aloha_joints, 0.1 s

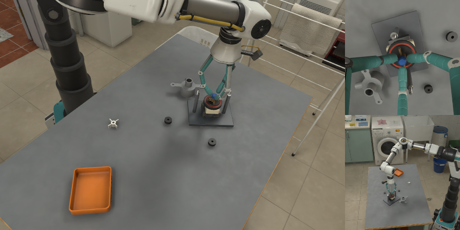R joints -39 100 21 86 -81 72 -25, 435 -552 105, 0 0 -100, -91 -42 0, 17, tips 0 -16 198, 13 7 198, -12 7 198. Torso joints 427. Base. Camera 64 -1062 706, 27 59 -76, 94 -34 7
[-0.678, 1.746, 0.361, 1.509, -1.415, 1.251, -0.436, 0.10, 0.000, -0.016, 0.198, 0.013, 0.007, 0.198, -0.012, 0.007, 0.198, 0.427, 0.000, 0.000, 0.000]

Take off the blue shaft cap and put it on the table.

[-0.705, 1.756, 0.355, 1.504, -1.405, 1.217, -0.438, 0.11, 0.000, -0.017, 0.199, 0.015, 0.008, 0.199, -0.015, 0.008, 0.199, 0.427, 0.000, 0.000, 0.000]
